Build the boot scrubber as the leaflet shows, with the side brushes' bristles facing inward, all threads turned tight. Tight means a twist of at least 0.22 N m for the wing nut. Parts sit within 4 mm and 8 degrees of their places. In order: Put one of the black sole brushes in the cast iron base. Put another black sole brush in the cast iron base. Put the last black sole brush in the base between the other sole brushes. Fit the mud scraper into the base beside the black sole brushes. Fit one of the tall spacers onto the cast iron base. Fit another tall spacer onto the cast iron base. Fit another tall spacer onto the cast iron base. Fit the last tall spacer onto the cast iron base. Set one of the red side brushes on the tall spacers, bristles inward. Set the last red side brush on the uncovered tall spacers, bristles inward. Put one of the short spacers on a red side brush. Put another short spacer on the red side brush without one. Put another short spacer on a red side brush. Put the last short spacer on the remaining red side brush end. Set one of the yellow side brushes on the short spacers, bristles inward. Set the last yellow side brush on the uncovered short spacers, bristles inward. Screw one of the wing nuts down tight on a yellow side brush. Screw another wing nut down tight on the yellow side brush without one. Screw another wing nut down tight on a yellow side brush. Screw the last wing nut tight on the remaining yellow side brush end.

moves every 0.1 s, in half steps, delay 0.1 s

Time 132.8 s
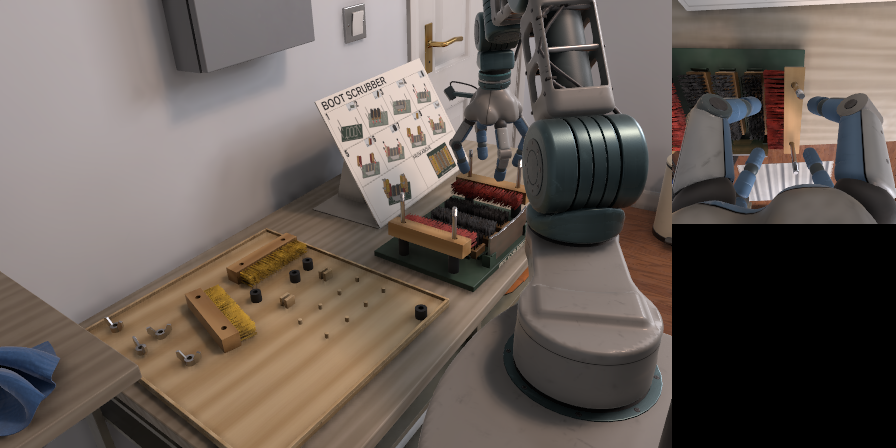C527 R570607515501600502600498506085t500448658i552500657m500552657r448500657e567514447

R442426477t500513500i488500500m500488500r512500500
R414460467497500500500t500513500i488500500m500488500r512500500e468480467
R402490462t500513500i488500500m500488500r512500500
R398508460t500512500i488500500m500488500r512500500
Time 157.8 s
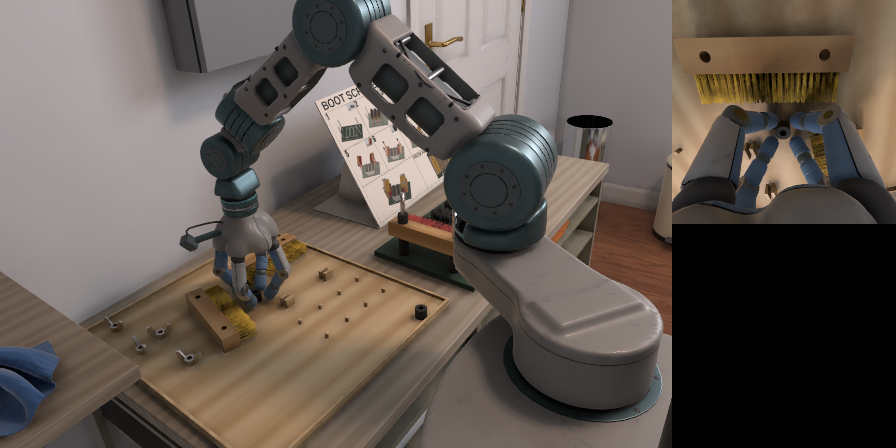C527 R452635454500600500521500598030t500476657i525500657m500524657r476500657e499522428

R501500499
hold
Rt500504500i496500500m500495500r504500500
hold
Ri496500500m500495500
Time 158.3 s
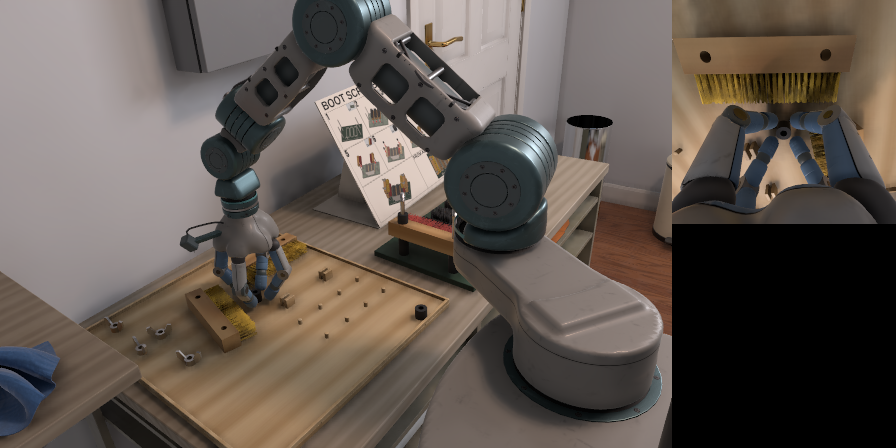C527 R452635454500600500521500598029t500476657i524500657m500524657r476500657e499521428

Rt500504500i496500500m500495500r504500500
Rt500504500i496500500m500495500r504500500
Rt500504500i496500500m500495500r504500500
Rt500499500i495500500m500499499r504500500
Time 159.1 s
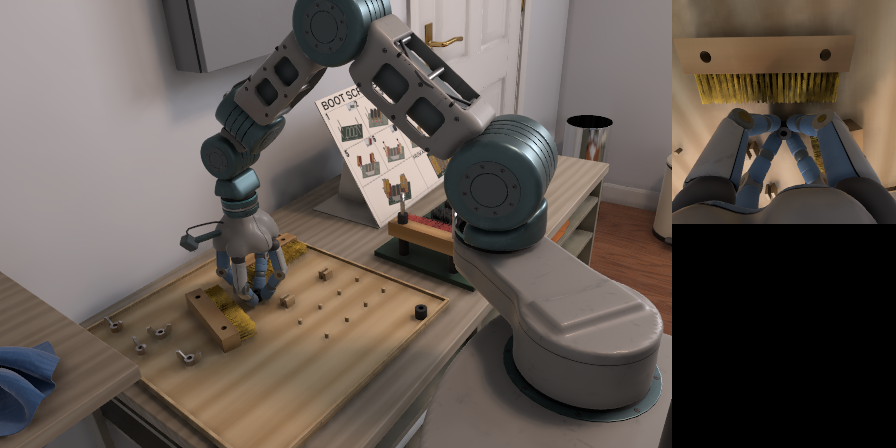C527 R452635454500600500521500598017t500481657i519500658m500517657r483500657e499521428

hold
R500490500
R499474501i483500491
R500448500r515500492
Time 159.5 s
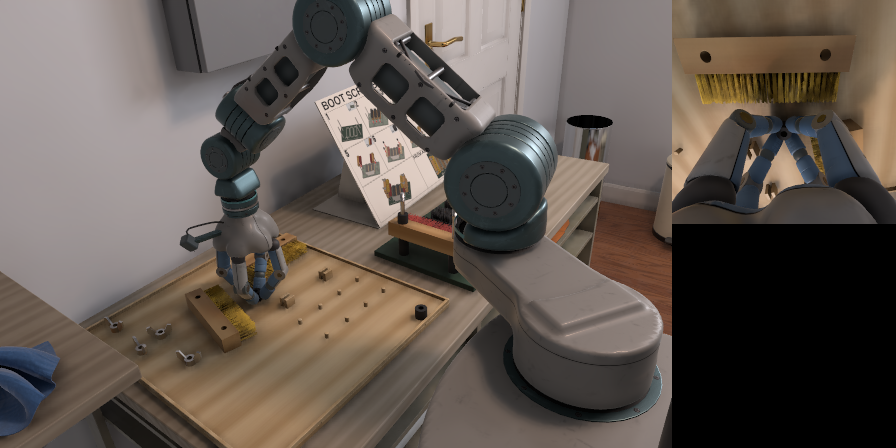C527 R452634454500600500521500598013t500483657i517500657m500515657r484500656e499521428

R500422500
R511406503
R526402511
R551416521
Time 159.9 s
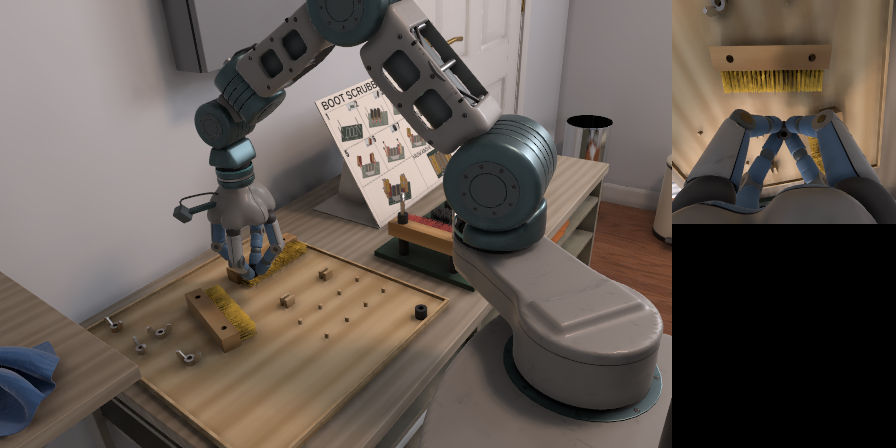C527 R453620454499600500521500598013t500483657i517500657m500515657r484500656e505514424

R576438531
R593460538
R598474541
R600480543
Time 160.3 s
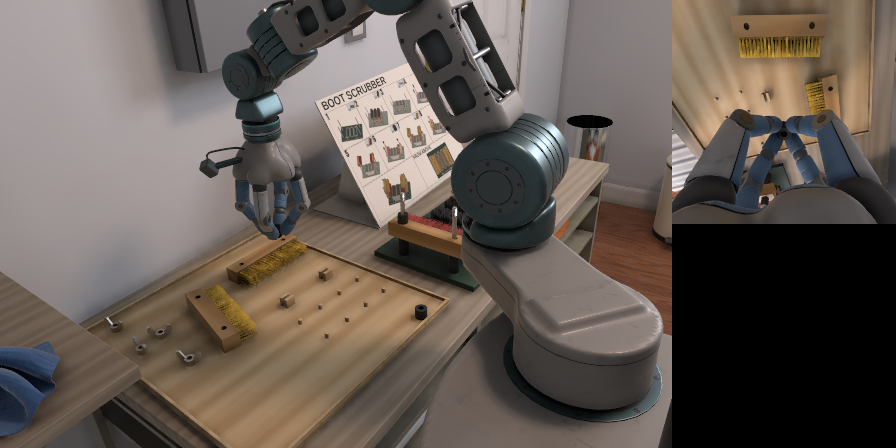C527 R467606460499600500521500598013t500483657i517500657m500515657r484500656e520507423

R601482541
R601482541e568492504
R601482541e565494504
R601482541e561494502
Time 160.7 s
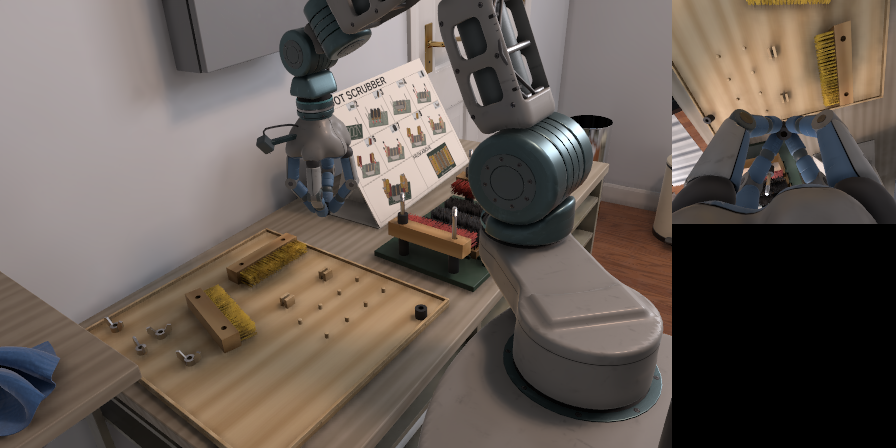C527 R488602469499600500521500598013t500483657i517500657m500515657r484500656e535504424

R598482541
R598482541
R601482541
R601482541
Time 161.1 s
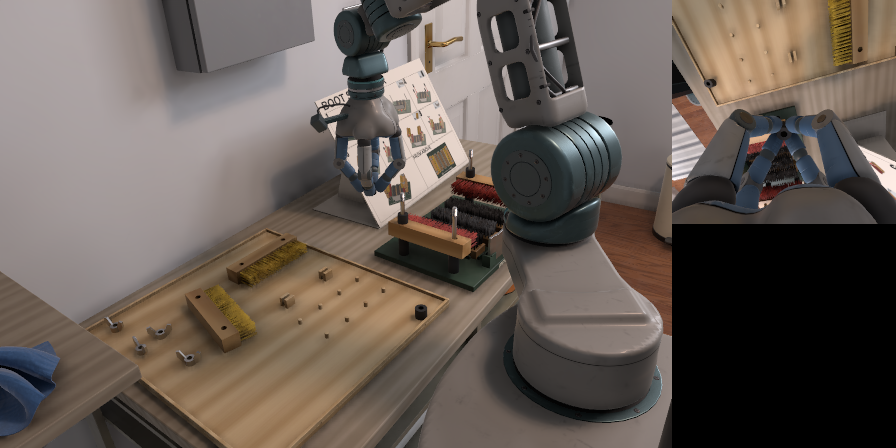C527 R509598478499600500521501598013t500483657i517500657m500515657r484500656e547503424

R601482541
R600482543
R598482541
R600482540
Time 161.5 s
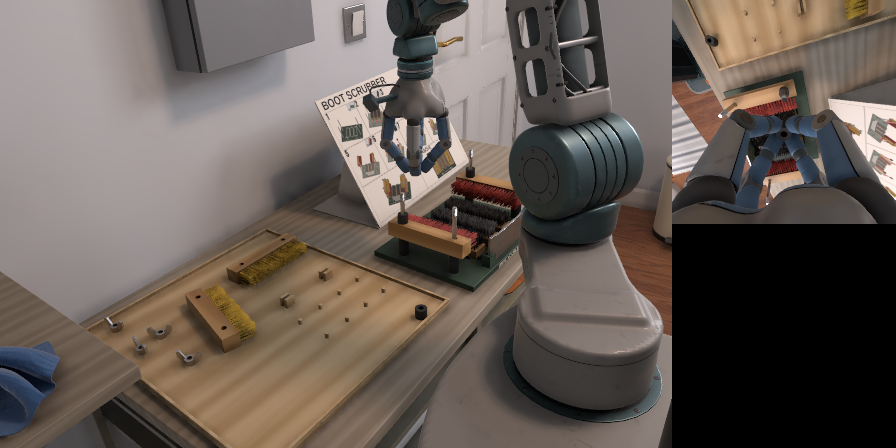C527 R528594485499600500521501598013t500483657i517500657m500515657r484500656e557502425

R601482541
R600482543
R598482541500502497500e541512522
R600482540
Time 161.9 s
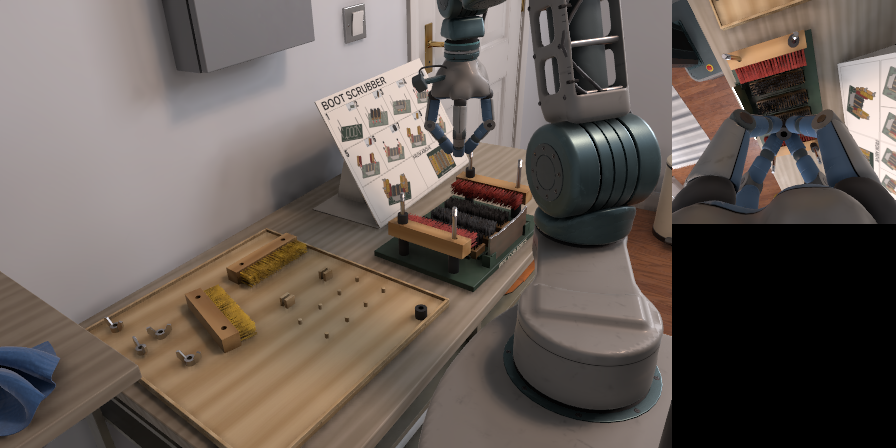C527 R552590495499600499521501598013t500483657i517500657m500515657r484500656e565504428

R601482541
R597494542
R591512539
R573534528m500481490r514500493
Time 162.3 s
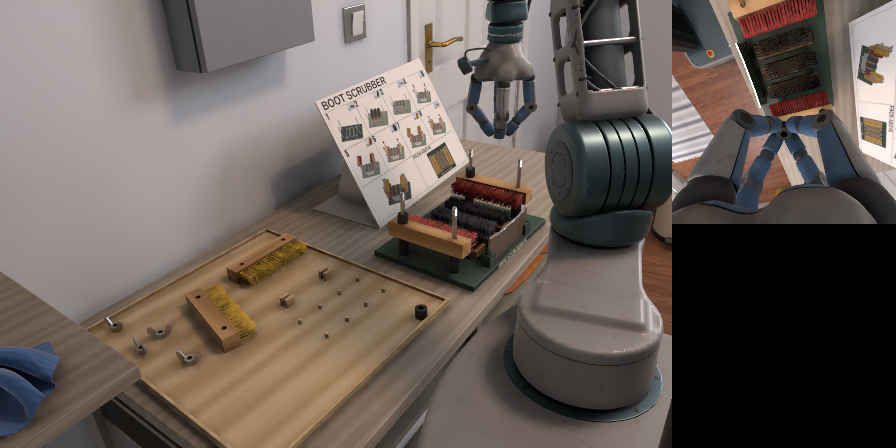C527 R573587504500600499522501598013t500483657i517500657m500515657r484500656e573507434

R544554517
R515558508
R501544501
R500524500
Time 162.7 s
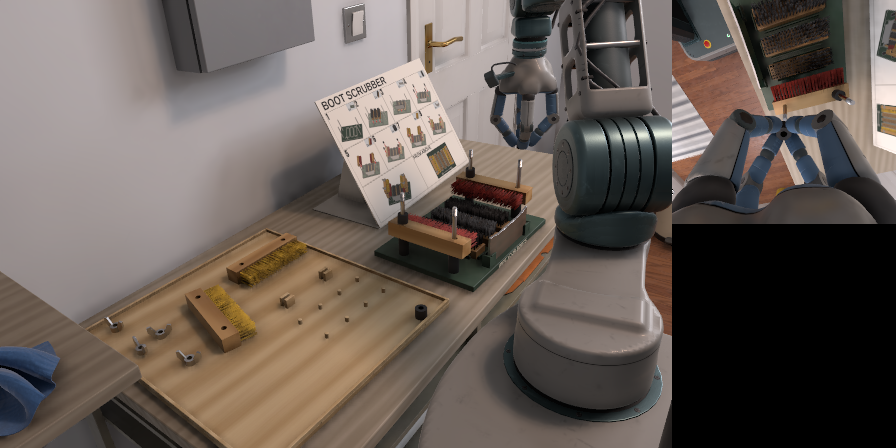C527 R584595508500600499522501598013t500483657i517500657m500515657r484500656e578512440

R500510497
hold
hold
R499506501501500501500
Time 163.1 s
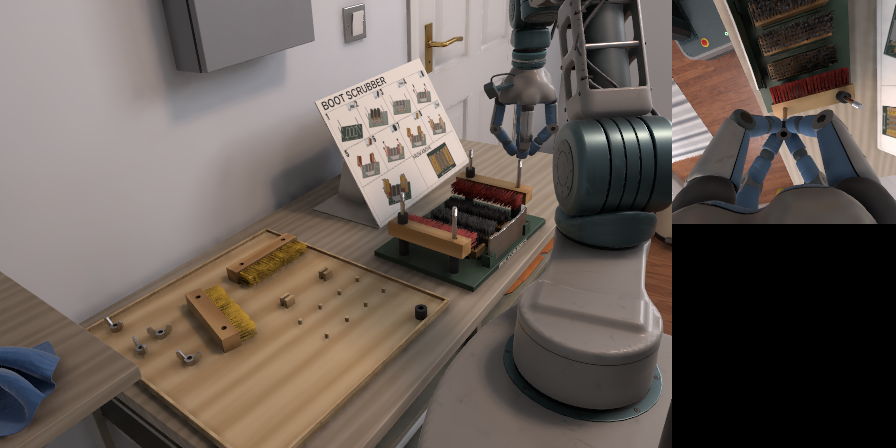C527 R584600509500600500522500598013t500483657i517500657m500515657r484500656e578512440

R497512503503500503500
R499514501
R500512500
R500508500
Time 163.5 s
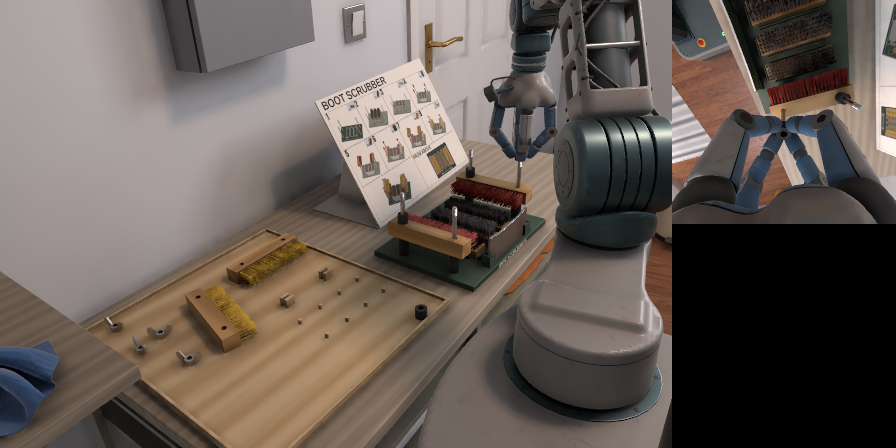C527 R583602509499600501522499598013t500483657i517500657m500515657r484500656e578512441

Ri484500491m499481489
hold
hold
R500512500
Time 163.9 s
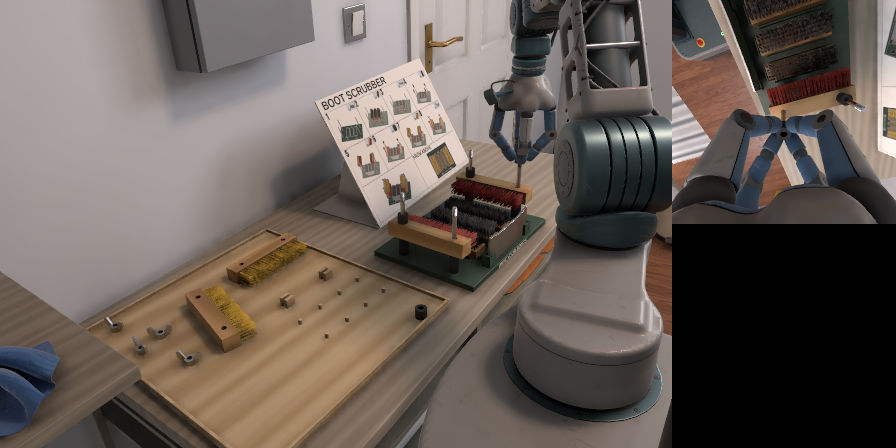C527 R583603509499600501522500598013t500483657i517500657m500515657r484500656e578513441

R500526500
R500540500
R500548500
R500544500
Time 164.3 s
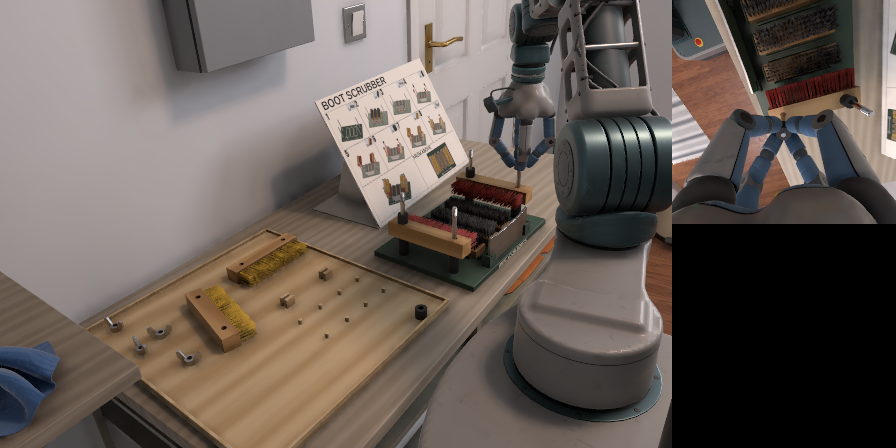C527 R583608509499600501522499598013t500483657i517500657m500515657r484500656e578514443

R500534500
R500524500500500500500
R499518499
Rm499480489r514500493
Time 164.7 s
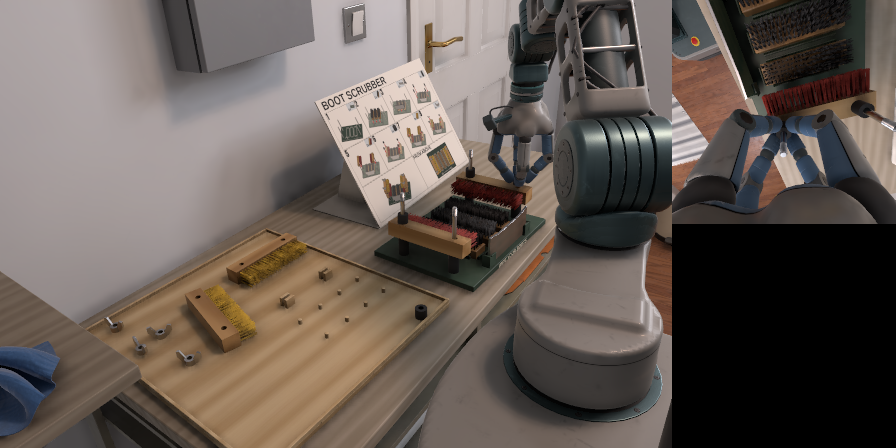C527 R583615509499600501522500598013t500483657i517500657m500515657r484500656e579516445

hold
R500500500
hold
hold
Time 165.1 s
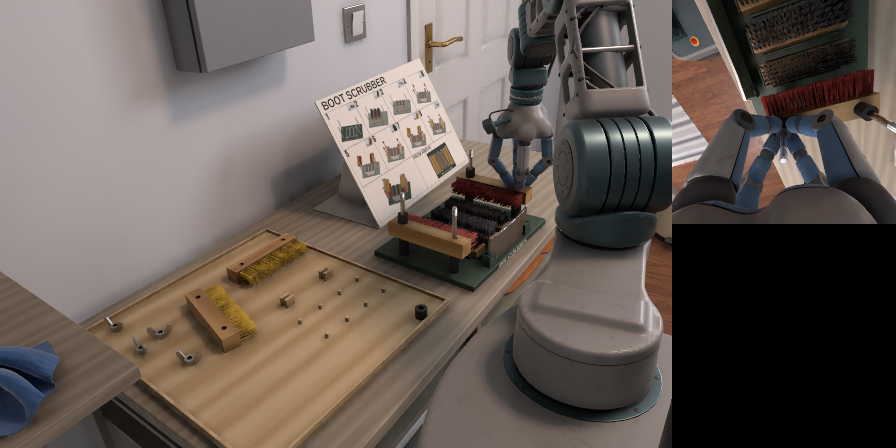C527 R583617509499600500522500598013t500483657i517500657m500515657r484500657e578517446

Ri484500492m499480488
Rt500506497i491500496m499489494r508500496
Rt500501500i499500500m500499500r501500500
Rt500498500i502500500m500502500r498500500
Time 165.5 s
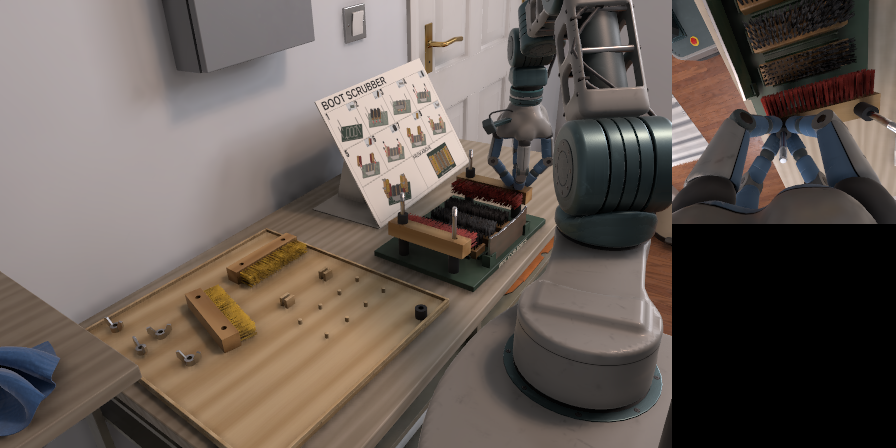C527 R583617509499600500522500598013t500483657i517500657m500515657r484500657e578517446

Rt500496500i504500500m500504500r496500500
Ri503500499
hold
Ri501500500m500503500r498500500
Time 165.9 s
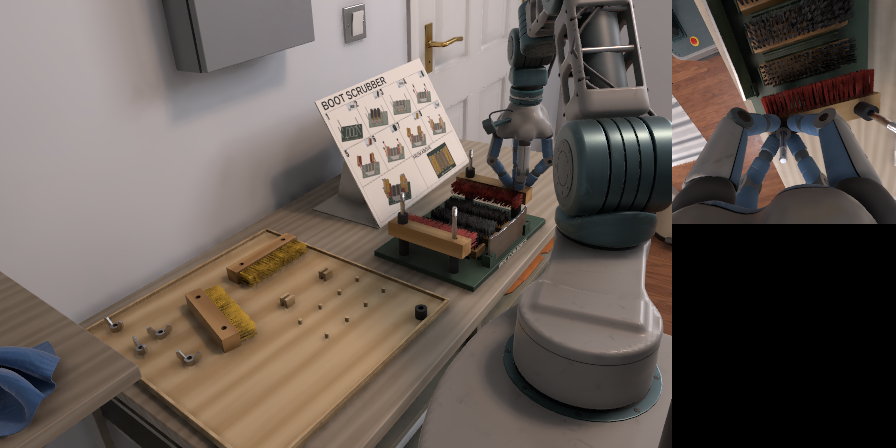C527 R583617509499600500522500598020t500479657i520500657m500519657r481500657e578517446

Ri501500500
R500492500t500499500r498500500
R500476500
R500458500t500499501i501500501r499500501
R500446500
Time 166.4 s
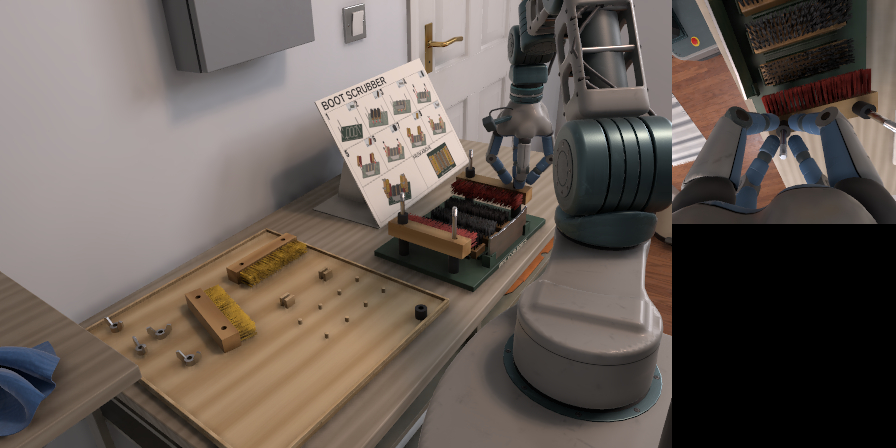C527 R583615509499600500522500598025t500478657i521500657m500522657r478500657e578516445

R500446500m500501500e502488482
R500458500e504494486
R500476500
R497490500
